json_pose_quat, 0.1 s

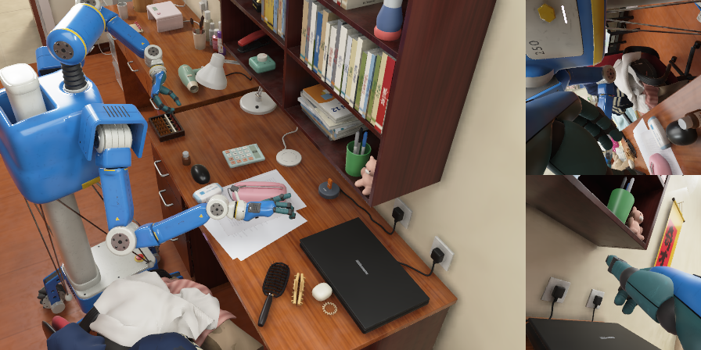R 436 -642 137, 70 -31 -64, 30 -68 66, 0, tips 65 96 80, 23 80 105, 4 84 111. L 399 16 214, 38 -72 -58, 88 47 0, 37, tips 15 -21 124, 21 -72 125, 4 -73 125. Camera -346 -1575 1399, 44 60 -66, 81 -59 1
{"right": {"position": [0.436, -0.642, 0.137], "rotation": [0.284, 0.862, 0.279, 0.315], "gripper": 0.000, "thumb": [0.065, 0.096, 0.080], "index": [0.023, 0.080, 0.105], "middle": [0.004, 0.084, 0.111]}, "left": {"position": [0.399, 0.016, 0.214], "rotation": [0.394, 0.460, 0.760, -0.236], "gripper": 0.037, "thumb": [0.015, -0.021, 0.124], "index": [0.021, -0.072, 0.125], "middle": [0.004, -0.073, 0.125]}}

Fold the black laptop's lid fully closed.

{"done": true}
